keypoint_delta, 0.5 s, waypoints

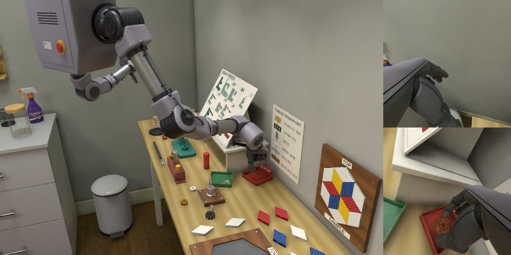R 226 710 1198, 0 100 0, 37 0 93, 19, tips 15 23 124, 22 69 125, 5 45 63, -12 42 56, -28 40 51. L -385 479 1853, 20 92 33, 78 5 -62, 96, tips 15 12 123, 26 -105 124, 5 -106 125, -16 -106 122, -40 -102 103. Camera 779, -2 40 92, 100 4 0

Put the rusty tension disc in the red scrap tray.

R525526518508500514493500487t502512497i499488497r500500500l500500500 L500500500500500500500500500
